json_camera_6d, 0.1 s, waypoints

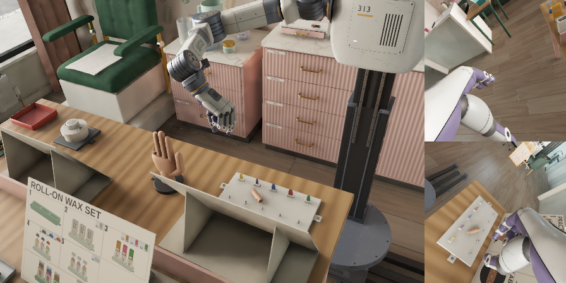R 29 -35 1124, 4 84 54, 91 19 -37, 16, tips 15 25 125, 15 69 125, 6 43 74, -10 40 66, -21 39 59. L 544 -67 786, 8 78 62, 17 -63 76, 96, tips 15 12 123, 21 -106 124, 4 -106 125, -13 -107 122, -28 -104 102. Base. Camera 913, -8 -78 -62
{"right": {"position": [0.029, -0.035, 1.124], "rotation": [0.415, -0.509, 0.754, 0.909, 0.195, -0.369], "gripper": 0.016, "thumb": [0.015, 0.025, 0.125], "index": [0.015, 0.069, 0.125], "middle": [0.006, 0.043, 0.074], "ring": [-0.010, 0.040, 0.066], "little": [-0.021, 0.039, 0.059]}, "left": {"position": [0.544, -0.067, 0.786], "rotation": [-0.982, -0.042, 0.184, 0.169, -0.628, 0.760], "gripper": 0.096, "thumb": [0.015, 0.012, 0.123], "index": [0.021, -0.106, 0.124], "middle": [0.004, -0.106, 0.125], "ring": [-0.013, -0.107, 0.122], "little": [-0.028, -0.104, 0.102]}, "base": [0.000, 0.000, 0.000]}

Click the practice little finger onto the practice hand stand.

{"right": {"position": [0.085, 0.041, 1.159], "rotation": [-0.021, -0.269, 0.963, 0.994, -0.108, -0.008], "gripper": 0.016, "thumb": [0.015, 0.026, 0.125], "index": [0.015, 0.069, 0.125], "middle": [0.006, 0.043, 0.075], "ring": [-0.010, 0.040, 0.066], "little": [-0.021, 0.039, 0.059]}, "left": {"position": [0.543, -0.067, 0.786], "rotation": [-0.981, -0.053, 0.186, 0.177, -0.628, 0.757], "gripper": 0.096, "thumb": [0.015, 0.012, 0.123], "index": [0.021, -0.106, 0.124], "middle": [0.004, -0.106, 0.125], "ring": [-0.013, -0.107, 0.122], "little": [-0.028, -0.104, 0.102]}, "base": [0.000, 0.000, 0.000]}
